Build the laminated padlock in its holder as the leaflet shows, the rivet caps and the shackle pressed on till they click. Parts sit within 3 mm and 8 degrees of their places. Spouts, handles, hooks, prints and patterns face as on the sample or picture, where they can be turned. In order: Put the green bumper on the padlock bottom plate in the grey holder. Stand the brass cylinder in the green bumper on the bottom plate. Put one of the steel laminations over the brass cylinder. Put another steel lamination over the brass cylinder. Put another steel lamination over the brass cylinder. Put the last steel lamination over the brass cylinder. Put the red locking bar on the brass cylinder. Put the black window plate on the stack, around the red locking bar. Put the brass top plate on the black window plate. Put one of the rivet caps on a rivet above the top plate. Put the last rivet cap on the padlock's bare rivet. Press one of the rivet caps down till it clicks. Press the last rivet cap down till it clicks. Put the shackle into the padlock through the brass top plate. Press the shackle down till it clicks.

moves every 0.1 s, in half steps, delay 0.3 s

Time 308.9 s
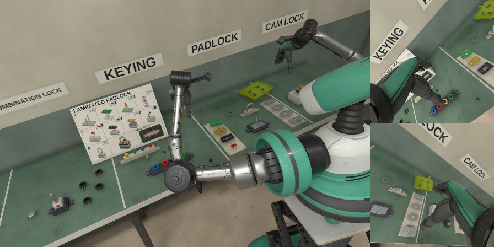C539 R599632507500600500478500598096t515488623i521606624m504606625r487607622l472604602e674628459 L480639453500600499522499402096t515512623i521394624m504394625r487393622l472396602e474651372

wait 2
Li501500500r500511501l500502501
Li502500500m501500500r500542494l502524507
Li502500500m502500500r502563467l506554496
Lr503551448l507561468
Lr502523457l505539455
Ll501510465
Ll500499484
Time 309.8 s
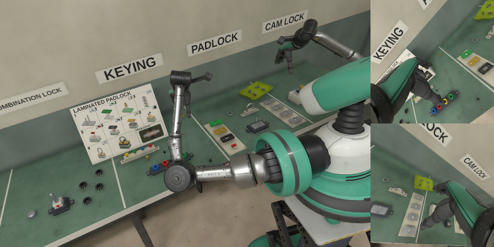C539 R599632507500600500478500598096t515488623i521606624m504606625r487607622l472604602e674628459 L480639453500600499522499402096t515512623i523395624m505394625r488437613l474423609e474651372

Li501502501r500499495
L503502505t500494501i500509501m500506500l501500497
L509508511t500489501i500514501m500512500e499496496
L517522523t500489501i500512500m500512500e499492496
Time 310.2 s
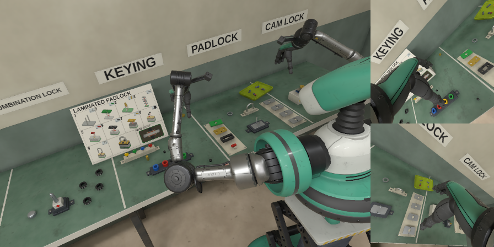C539 R599632507500600500478500598096t515488623i521606624m504606625r487607622l472604602e674628459 L480639453500600499522499402096t515512623i523394624m506394625r490460571l478461563e474651372

L527534536t500488500i500510500m500512500e501500508
L537548554t500487500i500511500m500512500
L545558567502498500500t500488500i500505500m500512500
L548564571t500494500i500504500m500505500
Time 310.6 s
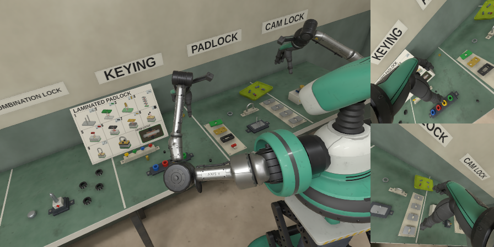C539 R599632507500600500478500598096t515488623i521606624m504606625r487607622l472604602e674628459 L482642456500600499522499402081t515502624i523408626m506404625r490460566l479461560e474650372

L550564572t500496500i500503500m501504500
L552564572t500490499i500506499m500504499r500500499l500500499
L552566574t500499500i500502500m500502500l500500499
L550566574502498498500t500491499i500505499m500505499
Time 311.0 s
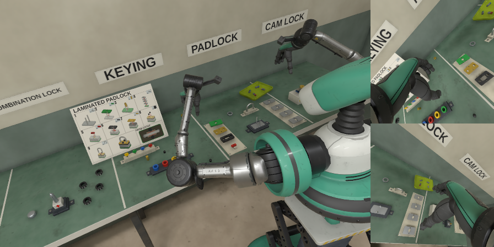C539 R599632507500600500478500598096t515488623i521606624m504606625r487607622l472604602e674628459 L490653468500600499523499403057t515489624i523417626m506418625r490460566l479461560e477655380

L550566574t500504500i500498500m500499500l500500501
L550566572r500500501
L549566569e545534551
L540564558
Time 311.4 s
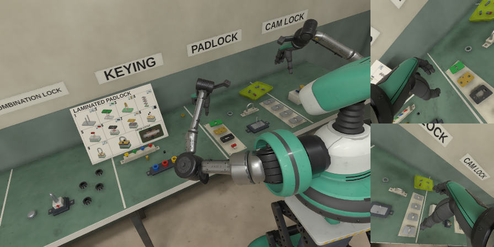C539 R599632507500600500478500598096t515488623i521606624m504606625r487607622l472604602e674628459 L500666482500600499523499403049t515484624i523421625m506420625r490460566l479461559e483663392

L530566545502498500500
L518562527
R500498498 L510554514
L503540506
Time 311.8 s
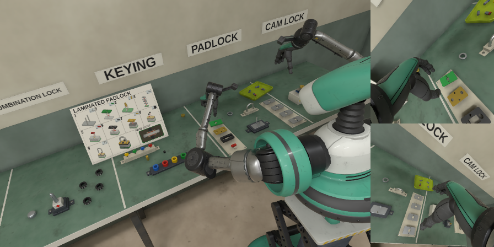C539 R599632507500600500478500598096t515488623i521606624m504606625r487607622l472604602e674628459 L512681498500600499523499403052t515487624i523419625m506420625r490460566l478461560e491669402

L500526502
L500512500
hold
hold
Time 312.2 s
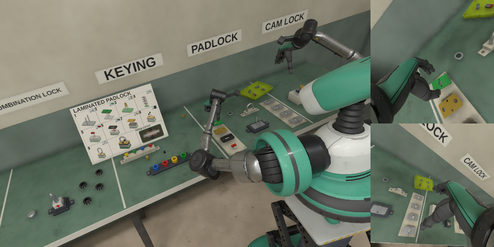C539 R599632507500600500478500598096t515488623i521606624m504606625r487607622l472604602e674628459 L514692502500600500524500403053t515487624i523419625m506420625r490460566l478461560e494673402

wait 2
L498506500500498500500t500499500
L498516500t500494500i500503500m500502500r500500499l500500499
L498526500t500498500i500502500
L498532502t500494500i500503500m500502500
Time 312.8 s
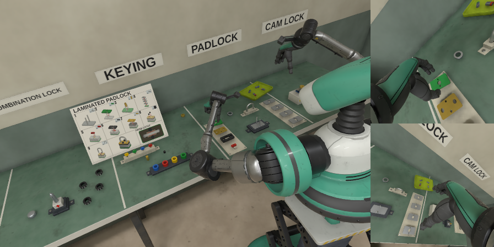C539 R599632507500600500478500598096t515488623i521606624m504606625r487607622l472604602e674628459 L514695502500600500524500403053t515487624i523419625m506420625r490460566l478461560e494674402

L498530502t500502500i501500500m500500501l501500500
L500526500
L500518498i500499500
L500510500
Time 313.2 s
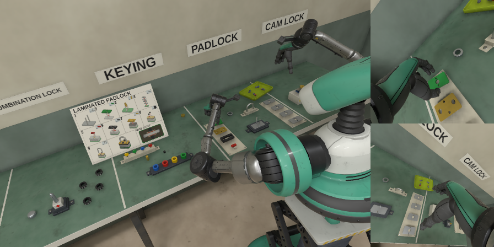C539 R599632507500600500478500598096t515488623i521606624m504606625r487607622l472604602e674628459 L514699502500600500525500403047t515484624i523421625m506421625r490460566l478461559e495675401

L500504500
hold
hold
Lt500497500i500502500m500503499
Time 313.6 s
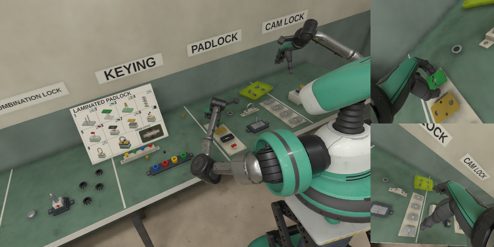C539 R599632507500600500478500598096t515488623i521606624m504606625r487607622l472604602e674628459 L514704502500600500525500403049t515485624i524421625m506421626r490460566l479461559e495677400

Lt500491500i500508500m500509499
Lt500488500i500512500m500512499
Lt500496500i500501500m500502500
Lt501491498i500502499m500502499r500500498l500500498
Lt501484497i499504499m500505498r500500497
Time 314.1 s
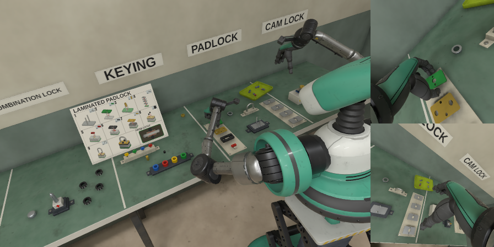C539 R599632507500600500478500598096t515488623i521606624m504606625r487607622l472604602e674628459 L514704502500600500525500403043t515482624i524424625m506424625r490460566l479461559e495677400

Lt501485497i499507499m500507498l501500497
Lt501485497i499509499m500510498r500500497
Li499510498m500510497r500500497l501499498
Ll500500498
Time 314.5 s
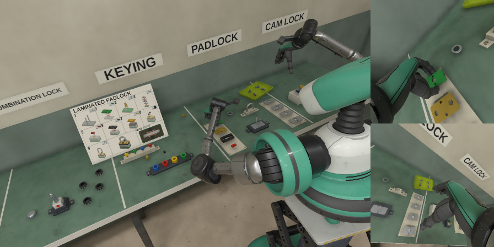C539 R599632507500600500478500598096t515488623i521606624m504606625r487607622l472604602e674628459 L514704502500600500525500403035t515477624i524427625m506427625r490460565l479461558e495677400

Lt501484496r500500497l500500498
L500498500
L500490500i499508499m499508498r500499497l500499498
L500476500
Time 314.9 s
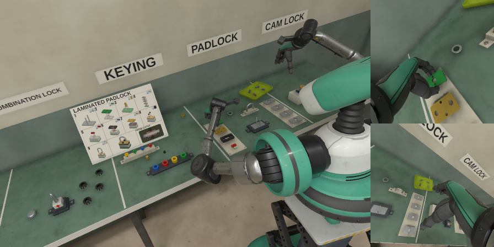C539 R599632507500600500478500598096t515488623i521606624m504606625r487607622l472604602e674628459 L514704502500600500525500403034t515477624i523428625m507428625r490460561l479460555e495677400

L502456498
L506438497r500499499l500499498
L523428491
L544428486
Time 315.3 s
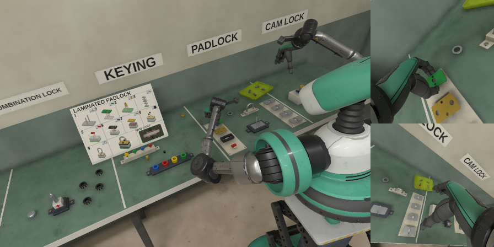C539 R599632507500600500478500598096t515488623i521606624m504606625r487607622l472604602e674628459 L514702502500600500525500403034t515477624i523428625m506428625r490459558l479460553e495676400

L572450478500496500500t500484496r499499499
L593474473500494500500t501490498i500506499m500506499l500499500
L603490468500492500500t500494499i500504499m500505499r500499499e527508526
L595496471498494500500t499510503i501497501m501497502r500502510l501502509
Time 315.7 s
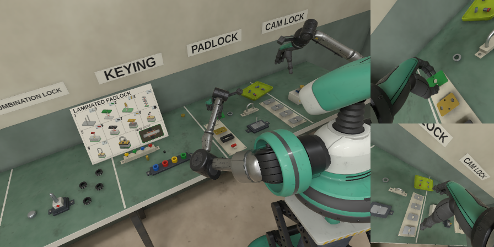C539 R599632507500600500478500598096t515488623i521606624m504606625r487607622l472604602e674628459 L518688501500600501525500403021t516469622i523433625m506433624r490458557l478459551e495673404

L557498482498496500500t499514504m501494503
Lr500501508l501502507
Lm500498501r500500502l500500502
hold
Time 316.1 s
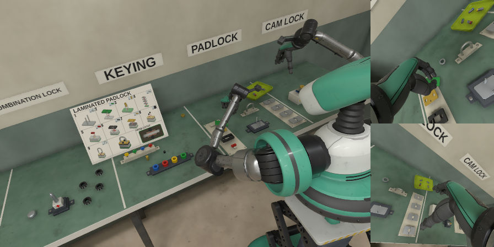C539 R599632507500600500478500598096t515488623i521606624m504606625r487607622l472604602e674628459 L538685495500600501530501405008t516461621i523438624m506439623r490458558l478459553e500674409

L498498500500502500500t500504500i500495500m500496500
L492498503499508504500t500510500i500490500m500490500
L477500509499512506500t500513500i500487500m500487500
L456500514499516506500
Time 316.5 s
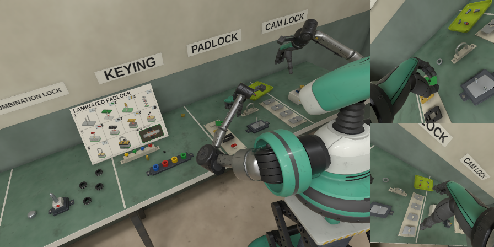C539 R599632507500600500478500598096t515488623i521606624m504606625r487607622l472604602e674628459 L541685494500600500531500405025t515473624i523434625m506433626r490460566l479461560e502675410

L439500518499518506500
L426502522499518506500
L428512524499518506500
L439526520499518506500
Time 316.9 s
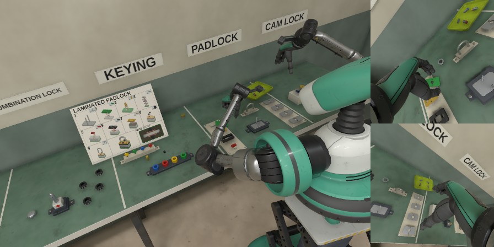C539 R599632507500600500478500598096t515488623i521606624m504606625r487607622l472604602e674628459 L536685496497600500523500403049t515485624i524421625m506421626r490460566l479461560e499673409

L458538512499518508500
L477542507499518508500
L492536503499516506500
L500524500499514506500
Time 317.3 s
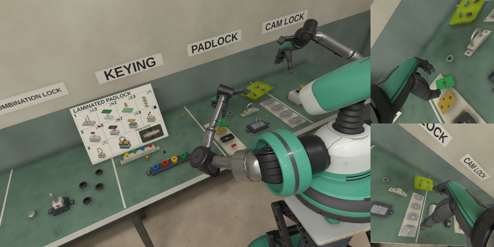C539 R599632507500600500478500598096t515488623i521606624m504606625r487607622l472604602e674628459 L521687500492600499510500400052t515487624i524420625m506419626r490460566l479461560e495671405

L502512500499510504500
L500506500500506502500
hold
hold
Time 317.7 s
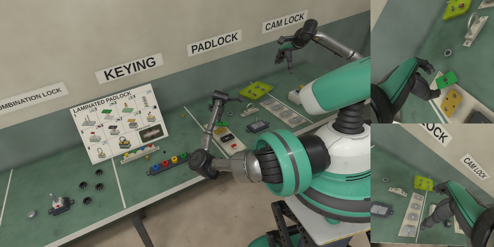C539 R599632507500600500478500598096t515488623i521606624m504606625r487607622l472604602e674628459 L518695501488599499498499400052t515487624i524420625m506419626r490460566l479461560e494673402

hold
L500504498501500496500t500499500i500501500m500502500
L498512498499500494500
L496524497499498494500
L496528499499498494500t500499500
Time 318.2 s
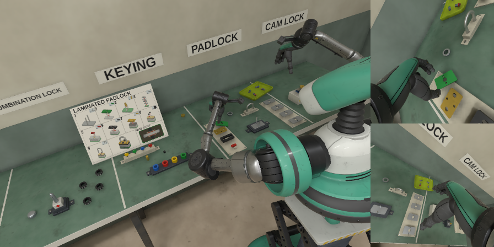C539 R599632507500600500478500598096t515488623i521606624m504606625r487607622l472604602e674628459 L518696501487599499495499400052t515487624i524420625m506419626r490460566l479461560e494673402

L498528500
L500524500
L502516500
L500510500
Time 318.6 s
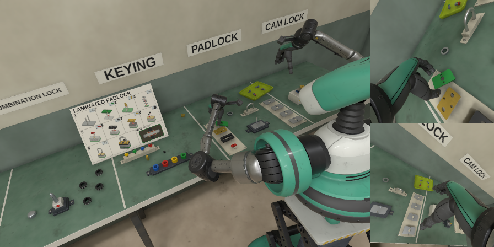C539 R599632507500600500478500598096t515488623i521606624m504606625r487607622l472604602e674628459 L517700501491600499496498400050t515486624i523421625m506421626r490460566l479461560e494674401

hold
L500502498
Lt500497500i500502500m500503500
Lt500492500i500508500m500509500
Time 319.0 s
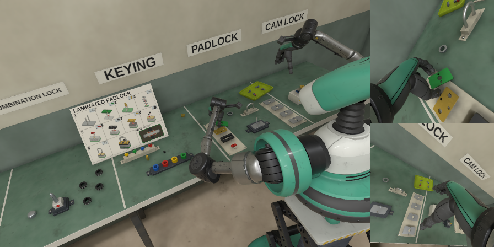C539 R599632507500600500478500598096t515488623i521606624m504606625r487607622l472604602e674628459 L517704501492600499496498400050t515486624i523421625m506421626r490460566l479461560e494676400

Lt500488500i500512500m500511500
Lt500498500i500501500m500501499
Lt500495499i500500499m500502498r500500499l500500499
Lt501488497i499503499m500505497r500500497l500500497
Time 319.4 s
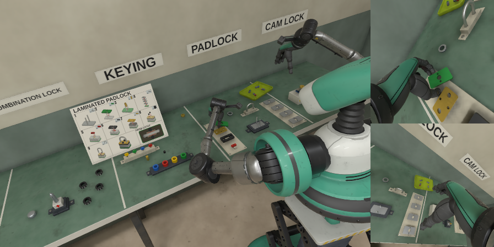C539 R599632507500600500478500598096t515488623i521606624m504606625r487607622l472604602e674628459 L517704501492600499496498400047t515484624i523422625m506423626r490460566l479461560e494676400

Lt501485497i499506499m500507498l501500497
Lt501487497m500507498r500500497
Lt501486497i500508499m499510498r500500497l501499498
Ll500500498
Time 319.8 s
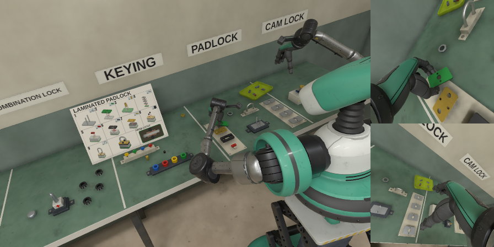C539 R599632507500600500478500598096t515488623i521606624m504606625r487607622l472604602e674628459 L517704501492600499496498400036t515477624i524427625m506427625r490460565l478461558e494676400

Lt501485497r500500497l500500498
L500498500l500500498
L500490500r500499497l500499498
L500480500
L502460498r500499498l500499498
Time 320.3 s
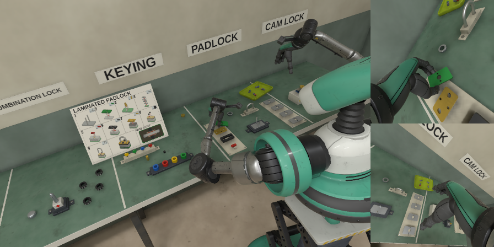C539 R599632507500600500478500598096t515488623i521606624m504606625r487607622l472604602e674628459 L517704501492600499496498400034t515477624i524428625m506428625r490460561l479460555e494676400

L505444497
L515432494
L532430488m500508498r500499499l500499499
L558444478501492496500e504488517
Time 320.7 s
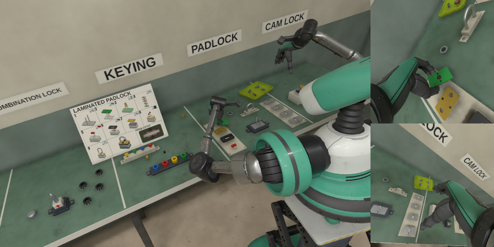C539 R599632507500600500478500598096t515488623i521606624m504606625r487607622l472604602e674628459 L518700501492600499496498400034t515477624i524428625m506428625r490459558l478459552e494674400

L577464468503486492500
L590484464503480490500r499498499
L592494464503478490500
L592500466503478490500
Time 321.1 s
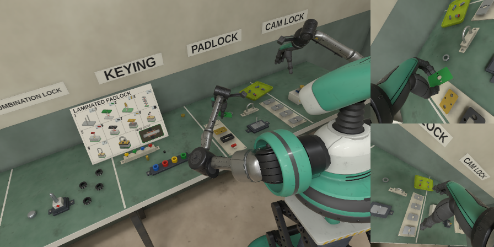C539 R599632507500600500478500598096t515488623i521606624m504606625r487607622l472604602e674628459 L524687498493600499498499400034t515477624i524428625m506428625r490458556l478458551e494671404

L585500468503478490500
L575500470503476490500
L564500473503476490500
L551504479504478488500
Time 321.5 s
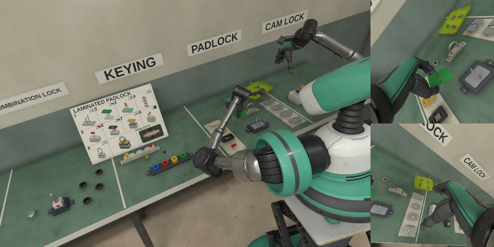C539 R599632507500600500478500598096t515488623i521606624m504606625r487607622l472604602e674628459 L543685491499600502513502401034t515477624i524428625m506428625r490457556l478458551e499675407

L536508485503478490500
L519510491501480492500
L507512495501484492500
L500508498501490494500
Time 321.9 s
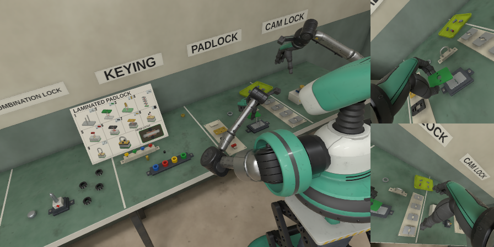C539 R599632507500600500478500598096t515488623i521606624m504606625r487607622l472604602e674628459 L556685486505600505528503404034t515477624i524428625m506428625r490457556l478458551e506679410

hold
hold
hold
hold
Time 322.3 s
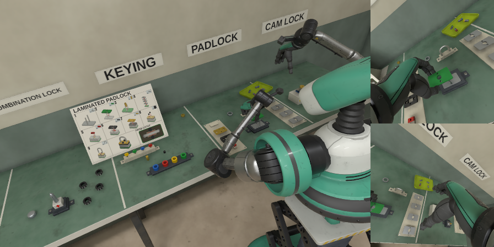C539 R599632507500600500478500598096t515488623i521606624m504606625r487607622l472604602e674628459 L560687484511599508541502409034t515477624i524428625m506428625r490457556l478458551e509682410

L507504505
L515508508500502498500
L519510509
L517510508500502498500
L511510506500500498500
L506512503500500498500t500484496i499508498
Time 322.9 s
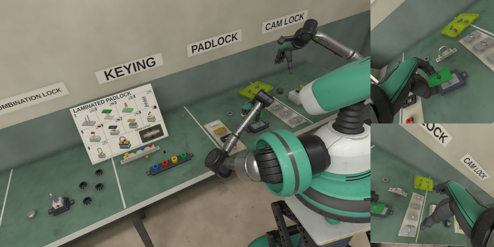C539 R599632507500600500478500598096t515488623i521606624m504606625r487607622l472604602e674628459 L561688485511599507541502409034t515477624i524428625m506428625r490457556l478458551e510682410

L502512500
L500512500
L498510500
L500508500
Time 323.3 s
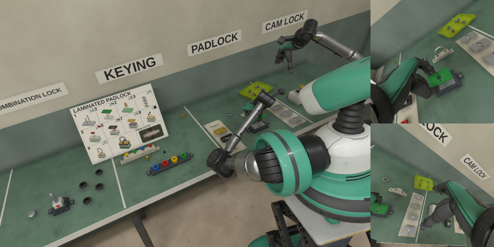C539 R599632507500600500478500598096t515488623i521606624m504606625r487607622l472604602e674628459 L564690487513599507541502409034t515477624i524428625m506428625r490457556l478458551e511683411

L500504500
hold
hold
L500506498
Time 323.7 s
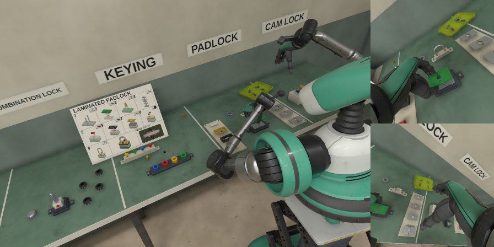C539 R599632507500600500478500598096t515488623i521606624m504606625r487607622l472604602e674628459 L564693487513599507540502409034t514477624i524428625m506428625r490457556l478458551e511684410

L500516500500500502500e496498497
L500524500497500504500
L500526500497500504500
L502528498497500504500
